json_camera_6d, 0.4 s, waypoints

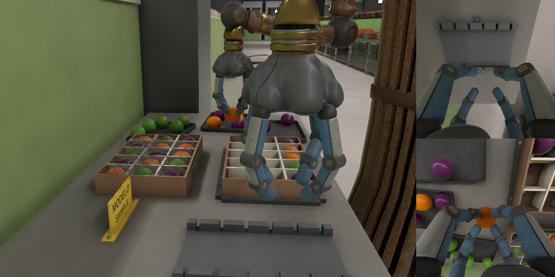R 79 -99 1247, 0 96 30, -76 20 -62, 36, tips 0 -28 178, 28 0 178, 0 28 178, -27 0 178. L 112 61 554, 1 96 28, 77 -19 61, 55, tips 0 37 179, 37 0 179, 0 -37 178, -37 0 179. Camera 1195, 0 -96 -28
{"right": {"position": [0.079, -0.099, 1.247], "rotation": [0.649, 0.222, -0.728, -0.761, 0.195, -0.619], "gripper": 0.036, "thumb": [0.000, -0.028, 0.178], "index": [0.028, 0.000, 0.178], "middle": [0.000, 0.028, 0.178], "ring": [-0.027, 0.000, 0.178]}, "left": {"position": [0.112, 0.061, 0.554], "rotation": [-0.642, -0.210, 0.737, 0.767, -0.188, 0.614], "gripper": 0.055, "thumb": [0.000, 0.037, 0.179], "index": [0.037, 0.000, 0.179], "middle": [0.000, -0.037, 0.178], "ring": [-0.037, 0.000, 0.179]}}

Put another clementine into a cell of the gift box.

{"right": {"position": [0.090, -0.071, 1.151], "rotation": [0.642, 0.210, -0.737, -0.766, 0.187, -0.615], "gripper": 0.021, "thumb": [0.000, -0.022, 0.175], "index": [0.018, 0.000, 0.174], "middle": [0.000, 0.019, 0.174], "ring": [-0.018, 0.000, 0.174]}, "left": {"position": [0.112, 0.061, 0.554], "rotation": [-0.642, -0.210, 0.737, 0.767, -0.188, 0.614], "gripper": 0.055, "thumb": [0.000, 0.038, 0.179], "index": [0.037, 0.000, 0.179], "middle": [0.000, -0.037, 0.178], "ring": [-0.037, 0.000, 0.179]}}
